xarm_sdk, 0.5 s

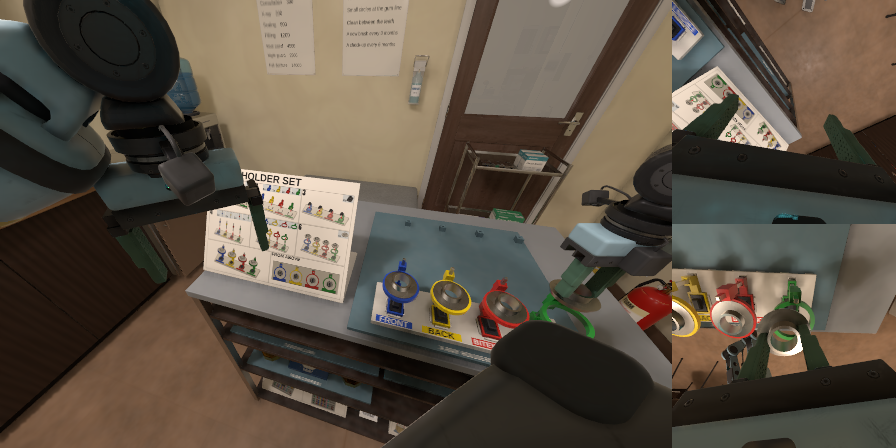R 207 -521 1043, -3 2 -100, -46 -89 0, 38. L 431 5 1161, 0 0 -100, 0 100 0, 110. Base. Camera 177 -39 1359, 72 -37 -59, -45 -89 0
right.set_servo_cartesian([207.3, -521.3, 1043.1, -179.7, 2.3, -27.2])
right.set_gripper_position(292)
left.set_servo_cartesian([431.4, 4.8, 1160.9, -179.9, 0.1, -180.0])
left.set_gripper_position(850)
base.move(0.0, 0.0, 0.0)

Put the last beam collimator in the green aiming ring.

right.set_servo_cartesian([188.4, -524.4, 1004.7, -179.8, 2.7, -27.1])
right.set_gripper_position(231)
left.set_servo_cartesian([431.8, 4.6, 1160.8, -179.9, 0.1, -180.0])
